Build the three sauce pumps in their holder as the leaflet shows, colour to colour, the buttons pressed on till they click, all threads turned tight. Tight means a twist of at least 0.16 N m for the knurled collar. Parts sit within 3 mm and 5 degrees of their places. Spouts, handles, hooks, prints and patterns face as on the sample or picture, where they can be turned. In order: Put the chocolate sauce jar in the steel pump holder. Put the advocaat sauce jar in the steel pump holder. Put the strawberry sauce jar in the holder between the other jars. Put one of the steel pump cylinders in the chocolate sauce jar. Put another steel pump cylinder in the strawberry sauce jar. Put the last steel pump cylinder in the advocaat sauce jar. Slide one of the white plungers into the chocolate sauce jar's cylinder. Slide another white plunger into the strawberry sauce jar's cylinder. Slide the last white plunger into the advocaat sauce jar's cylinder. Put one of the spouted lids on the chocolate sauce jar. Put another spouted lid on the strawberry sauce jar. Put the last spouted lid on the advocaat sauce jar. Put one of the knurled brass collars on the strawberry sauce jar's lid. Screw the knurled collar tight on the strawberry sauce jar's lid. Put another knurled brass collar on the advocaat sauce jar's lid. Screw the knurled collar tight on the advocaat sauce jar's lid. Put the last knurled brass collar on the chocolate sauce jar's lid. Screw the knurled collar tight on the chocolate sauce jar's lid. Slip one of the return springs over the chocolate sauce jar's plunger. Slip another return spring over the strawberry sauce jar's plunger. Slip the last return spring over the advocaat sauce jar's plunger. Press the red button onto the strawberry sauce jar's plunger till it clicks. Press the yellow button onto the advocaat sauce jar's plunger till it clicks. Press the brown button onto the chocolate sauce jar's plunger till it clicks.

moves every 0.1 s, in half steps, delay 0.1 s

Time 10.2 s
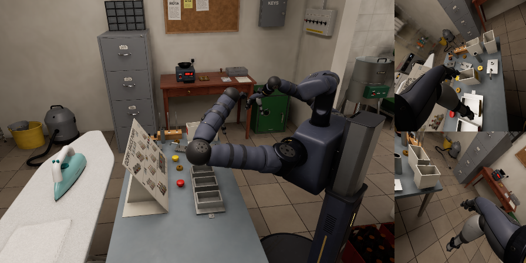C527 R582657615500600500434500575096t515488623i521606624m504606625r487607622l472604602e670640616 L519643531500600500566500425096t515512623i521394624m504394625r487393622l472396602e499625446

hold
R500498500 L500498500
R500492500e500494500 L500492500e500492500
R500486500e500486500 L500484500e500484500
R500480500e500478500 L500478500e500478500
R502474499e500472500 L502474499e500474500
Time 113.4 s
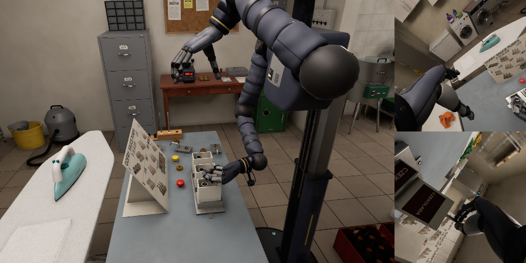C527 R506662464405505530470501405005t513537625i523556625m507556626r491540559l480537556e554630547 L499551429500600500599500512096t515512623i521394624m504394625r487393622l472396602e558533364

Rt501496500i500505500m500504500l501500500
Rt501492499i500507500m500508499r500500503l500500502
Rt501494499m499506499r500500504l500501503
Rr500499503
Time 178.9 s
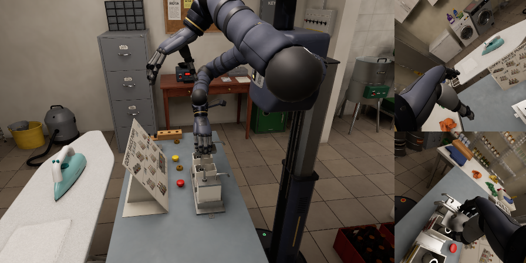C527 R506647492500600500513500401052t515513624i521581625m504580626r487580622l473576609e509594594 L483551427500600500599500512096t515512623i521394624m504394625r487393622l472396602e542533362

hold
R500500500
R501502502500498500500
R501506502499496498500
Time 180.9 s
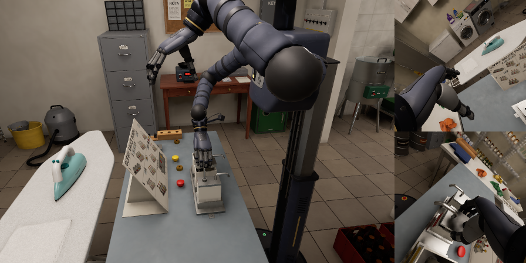C527 R507666491501600499516499401052t515513624i521581625m504580626r487580622l473576609e512600591 L483552427500600500599500512096t515512623i521394624m504394625r487393622l472396602e542533362

R500506500
R500504500
hold
hold
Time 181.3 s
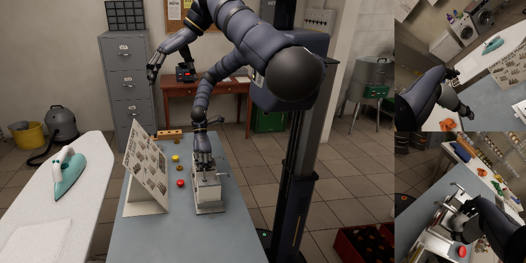C527 R506667491501600499516499401052t515513624i521581625m504580626r487580622l473576609e512600591 L483552427500600500599500512096t515512623i521394624m504394625r487393622l472396602e542533362

hold
R503500500496498495500
R504500502492498491500
R500502503494500492500
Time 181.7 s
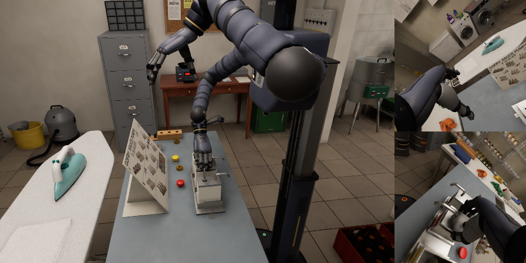C527 R507668491503600497516497401052t515513624i521581625m504580626r487580622l473576609e512600591 L483552427500600500599500512096t515512623i521394624m504394625r487393622l472396602e542533362

R498504501496500495500e497494503
R500504500e496496501
R498504501e497498500
R497502503i499485498r502496499
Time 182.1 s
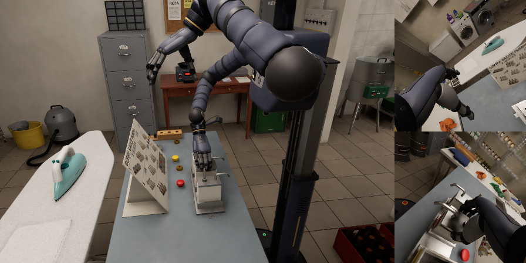C527 R507669491506600495516494402052t515513624i521581625m504580626r487580622l473576609e512599592 L483552427500600500599500512096t515512623i521394624m504394625r487393622l472396602e542533362

R495500504
R497502503503500503500
R500504500507500505500
R503506497507500505500
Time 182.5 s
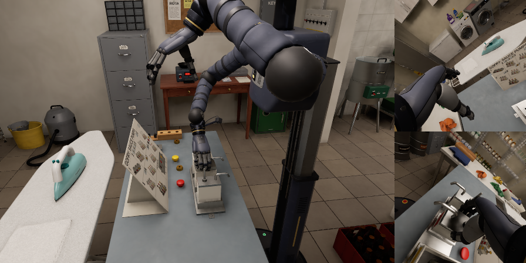C527 R506669492505600496516496401052t515513624i520581625m504581626r488581621l473576609e512599592 L483552427500600500599500512096t515512623i521394624m504394625r487393622l472396602e542533362

R503506497505500506500
R503506497
R503504497
R503502500
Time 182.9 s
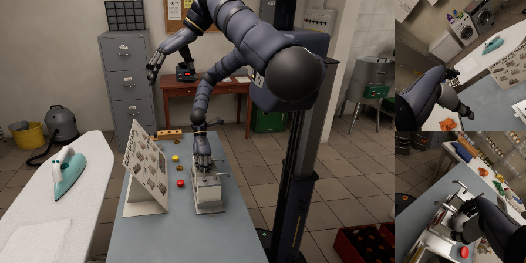C527 R506671491502600500516499401052t515513624i520581625m504580626r489581621l473576609e512600590 L483552427500600500599500512096t515512623i521394624m504394625r487393622l472396602e542533362

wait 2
R500500500
R500502500502500499500t500522496i500488499m500491498r500497500
Rt500508500i500496500m500497500r500499500
Rt500499500i500501500m500501500r500501500l500501500
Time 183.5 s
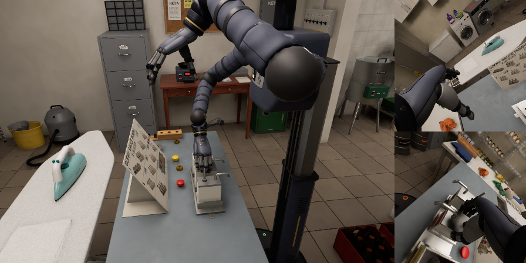C527 R507671491502600500516499401053t515513624i520581625m504580626r489581621l473576609e512601590 L483552427500600500599500512096t515512623i521394624m504394625r487393622l472396602e542533362

Rt500498500i500502500m500502500r500502500l500503500
Rt500498500i500504500m500504500r500504500l500504500
Rt500497500i500504500m500504500r500505500l500505500
Rt500493500i500507500m500507500r500507500l500509500
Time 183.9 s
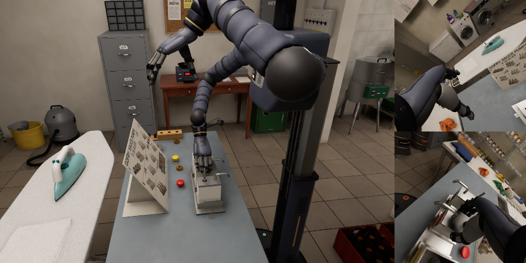C527 R507671492502600500516500401059t515510625i520584626m504584626r488584621l473579610e512601590 L483552427500600500599500512096t515512623i521394624m504394625r487393622l472396602e542533362

Rt500495500i500503500m500504500r500504500
Rr499502500l500505500
Rl500502500
Rl500503499
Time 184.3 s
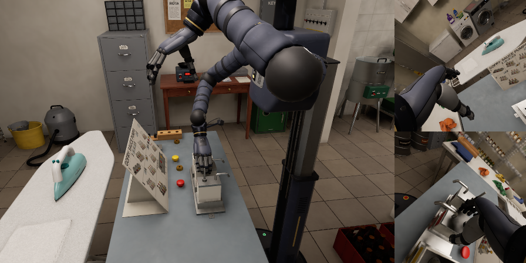C527 R507671492502600500516500401069t515505625i521588626m504588626r488589621l472589609e512601590 L483552427500600500599500512096t515512623i521394624m504394625r487393622l472396602e542533362

hold
hold
R500488500t500501500
R500474500
R500446500
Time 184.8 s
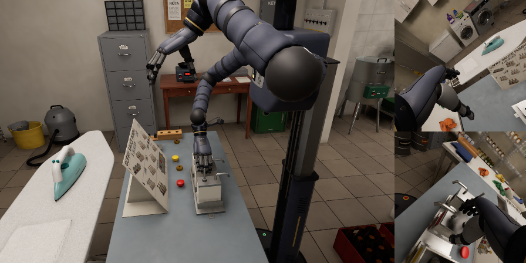C527 R507670491502600500517500401069t515505625i520588626m504588626r487589621l473589609e511600590 L483552427500600500599500512096t515512623i521394624m504394625r487393622l472396602e542533362

R500416500
R500392500
R500382500500500500500
R502378499
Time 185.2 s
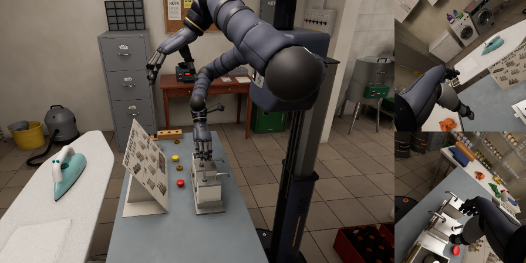C527 R507650491502600500516499401068t515505625i520588626m504588626r487589621l473589609e509595593 L483552427500600500599500512096t515512623i521394624m504394625r487393622l472396602e542533362

R500384500
R500410500
R500442500e480470498
R500472500
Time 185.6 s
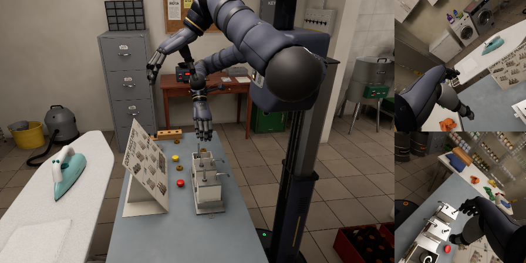C527 R507628491502600500516499401068t515505625i520588626m504588626r487589621l473589609e504586594 L483552427500600500599500512096t515512623i521394624m504394625r487393622l472396602e542533362

hold
R500500500
hold
B500500499
B500500494
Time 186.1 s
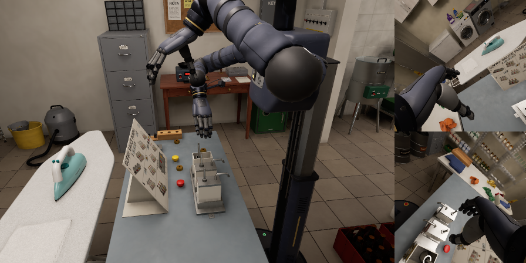C527 R507626492502600500516500401068t515505625i520588626m504588626r487589621l473589609e502584594 L483552427500600500599500512096t515512623i521394624m504394625r487393622l472396602e542533362

B500500484
B500500471
L498500504 B500500459
R499500506 B500500449
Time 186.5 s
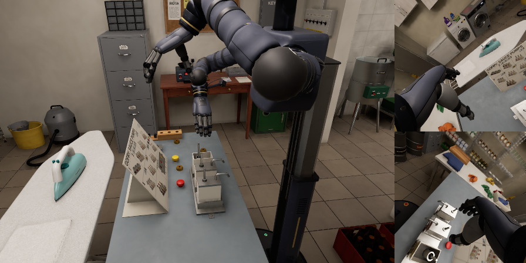C527 R507626496502600500510500401068t515505625i520588626m504588626r487589621l473589609e507584598 L479552432500600500600500506096t515512623i521394624m504394625r487393622l472396602e536533364

L499500506 B500500441
L501498504 B500500434
B500500429
B500500425
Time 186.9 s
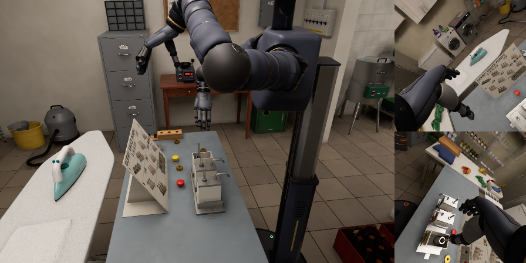C527 R509626511502600499492500400068t515505625i520588626m504588626r487589621l473589609e526584610 L470552454500600500599500487096t515512623i521394624m504394625r487393622l472396602e514533375

L501500502 B500500423
B500500422
B500500424
B500500428
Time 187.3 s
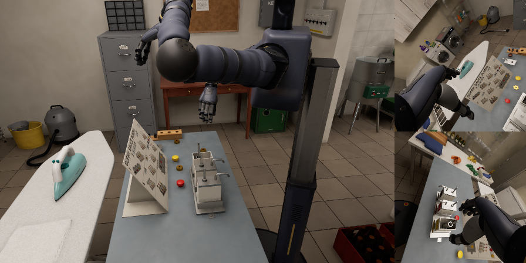C527 R515626529502600499469500405068t515505625i520588626m504588626r487589621l473589609e554584621 L464552482500600500593500464096t515512623i521394624m504394625r487393622l472396602e489533395

B500500433
B500500440
B500500448
B500500459
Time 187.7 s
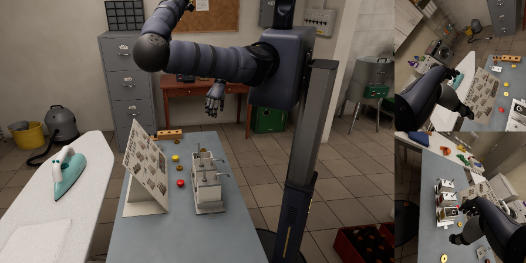C527 R523626542501600499451499413068t515505625i520588626m504588626r487589621l473589609e581584625 L464552507500600500585500447096t515512623i521394624m504394625r487393622l472396602e471533417

L499500496 B500500469
B500500481
B501500492
R499500496 L499500496 B509500499
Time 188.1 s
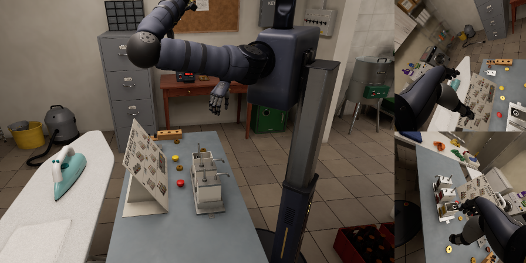C527 R527626547501600498444499417068t515505625i520588626m504588626r487589621l473589609e594584624 L465552517500600500580500440096t515512623i521394624m504394625r487393622l472396602e464533429

R497500497 B523500501
B538500501
B549500501
B553500500
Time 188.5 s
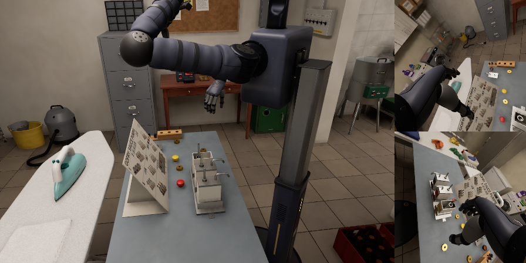C527 R519626553501600499444500417068t515505625i520588626m504588626r487589621l473589609e587584630 L457551522499600501580501440096t515512623i521394624m504394625r487393622l472396602e457533434

B552500500
B544500500
B532500500
B516500500
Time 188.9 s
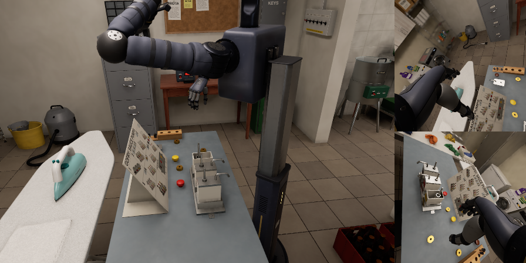C527 R499627567502600498444499417068t515505625i520588626m504588626r487589621l473589609e569584643 L437552537501600500580499440096t515512623i521394624m504394625r487393622l472396602e439533447

B503500504
B498500511
B499500522
B500500533
